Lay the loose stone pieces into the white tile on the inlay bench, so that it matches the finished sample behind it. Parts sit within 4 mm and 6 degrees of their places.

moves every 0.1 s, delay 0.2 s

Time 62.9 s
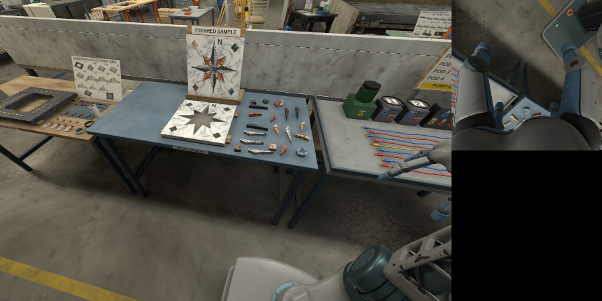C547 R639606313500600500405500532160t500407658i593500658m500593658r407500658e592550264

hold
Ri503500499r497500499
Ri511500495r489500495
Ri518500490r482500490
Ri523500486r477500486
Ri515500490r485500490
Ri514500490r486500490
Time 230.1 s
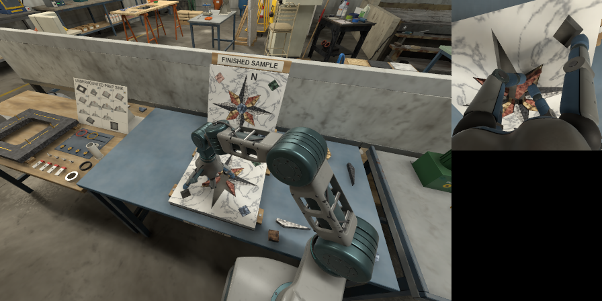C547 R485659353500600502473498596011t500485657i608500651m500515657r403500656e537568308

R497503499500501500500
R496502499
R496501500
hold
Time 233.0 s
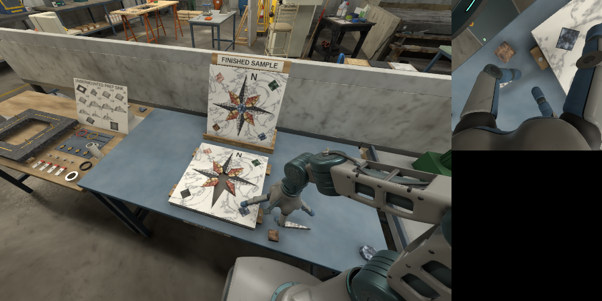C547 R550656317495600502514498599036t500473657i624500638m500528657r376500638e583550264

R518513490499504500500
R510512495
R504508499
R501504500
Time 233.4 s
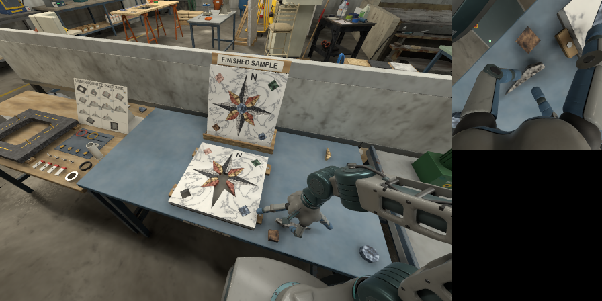C547 R562661310495600502522500598036t500473657i624500638m500528657r376500638e586550258

hold
R500500500
hold
R500501500t500504500m500495500
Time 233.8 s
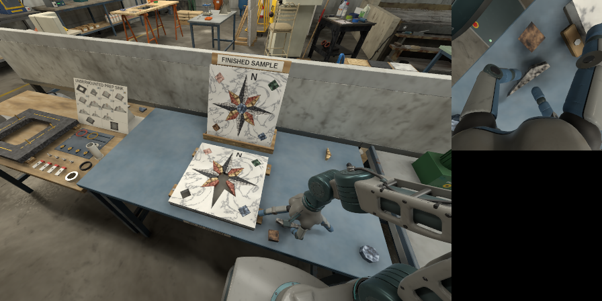C547 R563663310495600501522500597036t500473657i624500638m500528657r376500638e585550259

R500506500e496503502
R500511500t500504500m500495500e494504505
R500510499t500504500m500495500e495504505
R499507500t500504500m500495500
Rt500504500m500495500
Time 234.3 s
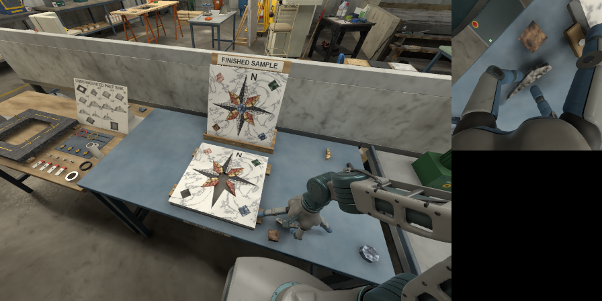C547 R563666310495600501522500598027t500477657i624500638m500523657r376500638e584551260

R500501500t500504500m500495500
Rt500504500m500495500
Rt500504500m500495500
Rt500502500m500499500
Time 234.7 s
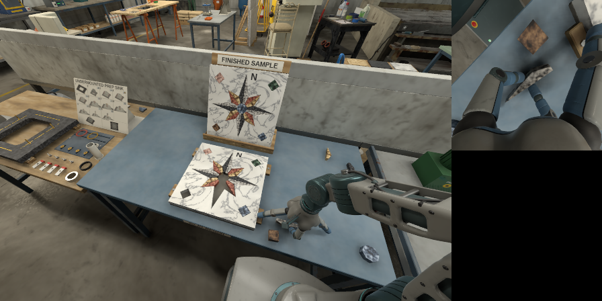C547 R563668310495600501522500598017t500482657i624500638m500517658r376500638e583552261

Rt500503498i499500501m500494497
R500499500t500507496i496500504m500488493r503500503
R500498500t500509495i493500506m500484491r507500506
R500494500m500485492r507500506
R500490500i493500505r507500506
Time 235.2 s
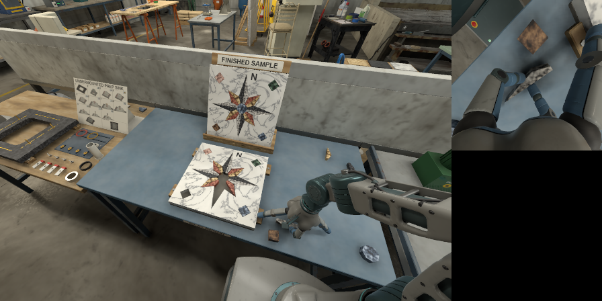C547 R563667310495600501522500598013t500483657i623500638m500516658r376500638e583551261

R499482501t500509496i493500505r507500505
R495475502500503500500i493500505r507500505
R482474508499511499500i493500505r507500505
R468478515499519499500i493500505r507500505
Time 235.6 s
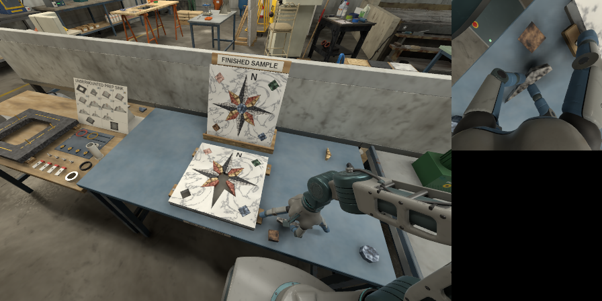C547 R563663310495600501522500598012t500484657i615500646m500515657r385500646e585551257

R458487520499525499500i493500504r506500504
R453495521498528500500i493500504r502500501
R452499522499529500500
R452500522499529500500i494500503r500500499
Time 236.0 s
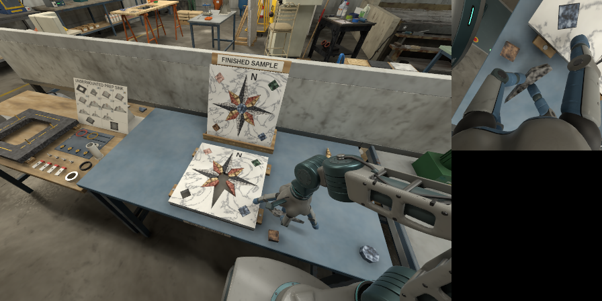C547 R551654316497600501546500589012t500484657i607500651m500515657r393500652e583551261

R452500521499529500500r503500501
R452500522500530500500i496500502r505500503
R452500522500530500500r507500504
R452500522500529500500
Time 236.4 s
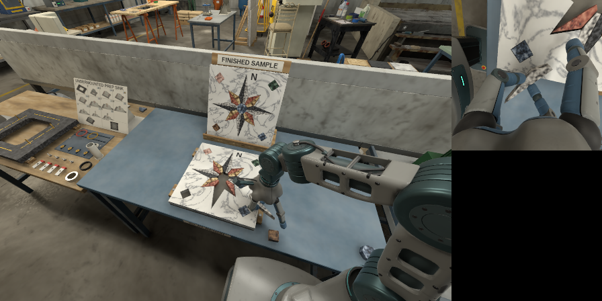C547 R530653325498600500580502560012t500484657i600500655m500515657r395500652e572554277

R453500521500528499500
R455501520500528499500
R460502518501525500500e471518520
R466503516501521500500e475516517
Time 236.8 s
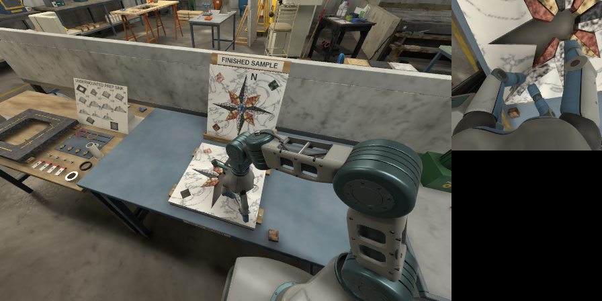C547 R509654335500600500598500520012t500484657i598500656m500515657r401500655e558559290

R473504512501517500500
R479506510500513501500
R487506506500508501500
R495505503
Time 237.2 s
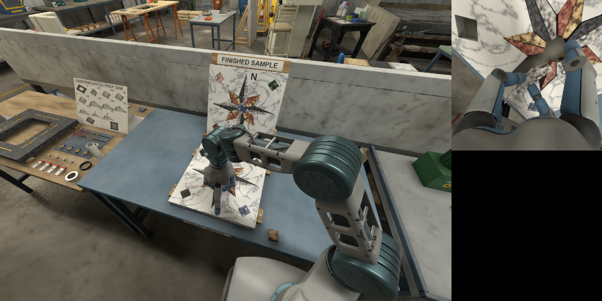C547 R494655342501600500599499488012t500484657i598500656m500515657r401500656e546566299

R498503501501501500500
hold
hold
hold
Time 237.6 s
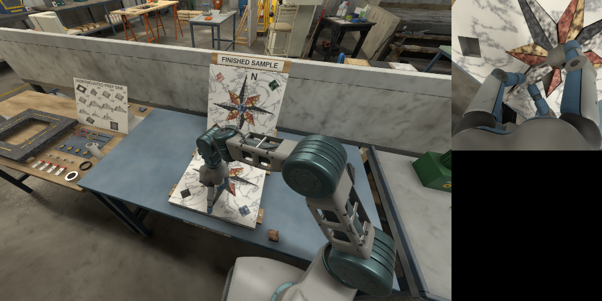C547 R490657344500600500598500480012t500484657i598500656m500515657r401500656e543568301

R501501500
R501503501500500499500
R501505501
R500507500
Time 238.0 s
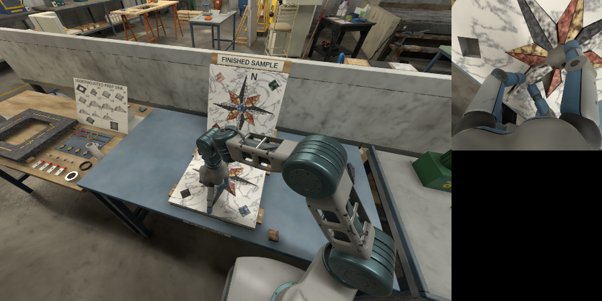C547 R490657344500600500598500480012t500484657i598500656m500515657r401500656e543568301

R501506500
R501505500
R500504500
hold
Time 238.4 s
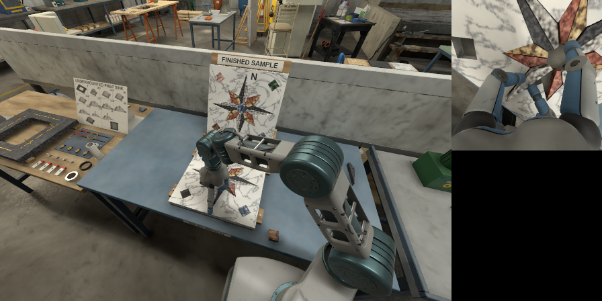C547 R490660345501600500598499480012t500484657i598500656m500515657r401500656e542568302

hold
R500500500
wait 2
Rt500507497m500489495
R500499500t500502499m500496498
R500498500t500499500m500501500
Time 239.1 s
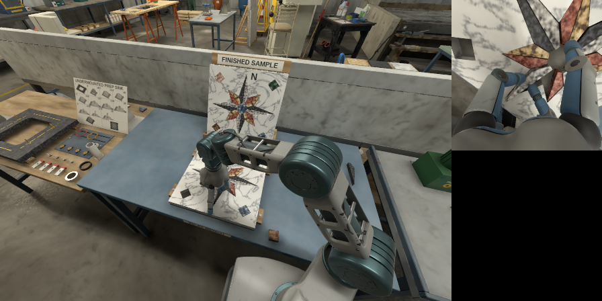C547 R490661345501600500598499480012t500484657i598500656m500515657r401500656e542569302

R500497500t500497500m500503500
R501494500t500495500m500505500
R503491500499498500500t500489500i513500493m500512500r488500493
R513490502499493500500t500491500i517500490m500510500r485500491
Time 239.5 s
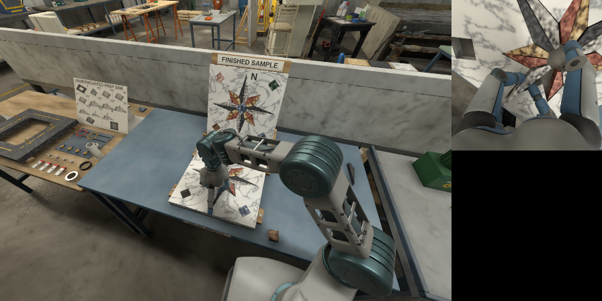C547 R490660345501600500598499480015t500482657i598500656m500517658r401500656e542569302

R525490505500487500500i520500487r485500491
R539492507500480500500r486500490
R548495508500475500500i510500492r489500491
R553498509499473500500i506500494
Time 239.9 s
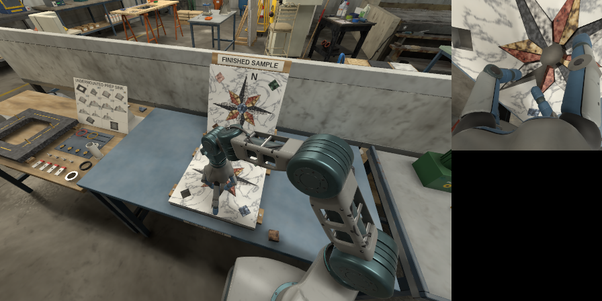C547 R496656346501600500600499490035t500472657i613500647m500527658r388500648e546566301

R554499509499472500500i504500496r495500495
R554500509500471500500i503500498
R554500509500471499500
R554500509500471499500
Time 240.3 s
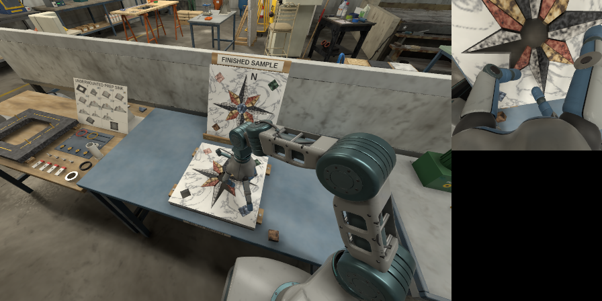C547 R518655349500600500595500530037t500472657i622500639m500528658r378500640e559562297

R555500510499471500500e524500494
R555500510499471500500e523503495
R555500509500472500500
R553500509500472499500
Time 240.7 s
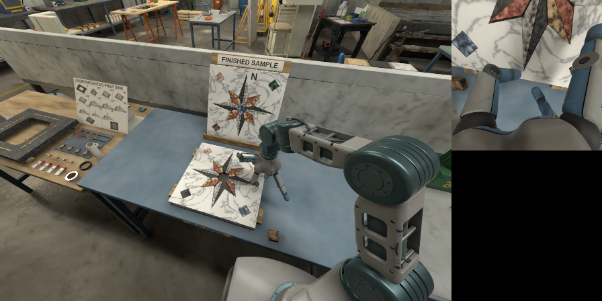C547 R542655352500600500574500568037t500472657i624500638m500528658r376500638e570560293

R554500510500471499500
R555500510500471500500
R554500509500471500500
R554500509500471499500
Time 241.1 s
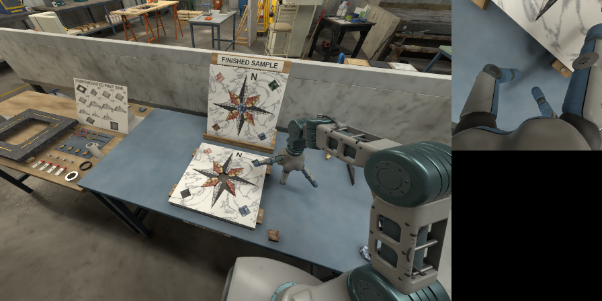C547 R563655356501600500544500590037t500472657i624500638m500528658r376500638e579561292

R554500510500471499500
R554500510500472500500
R554500509500472500500
R554500509500471499500
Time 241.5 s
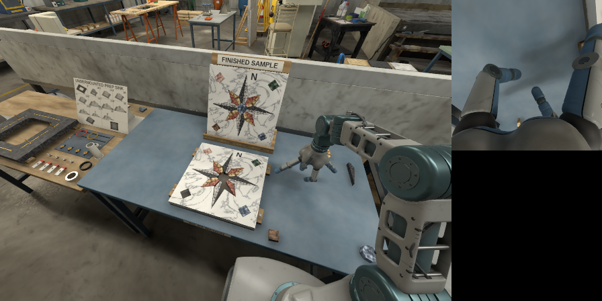C547 R590655360500600500495500600037t500472657i624500638m500528658r376500638e588563294

R554500510501471499500e522515509
R554500510501471500500
R554500509500471500500
R553502510500471499500
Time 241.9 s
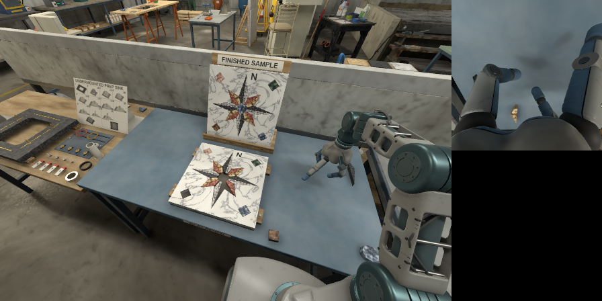C547 R614655364500600500454500589037t500472657i624500638m500528658r376500638e598567297

R551504510500472499500
R546506508501476499500
R540509507501479499500
R530511506500484499500
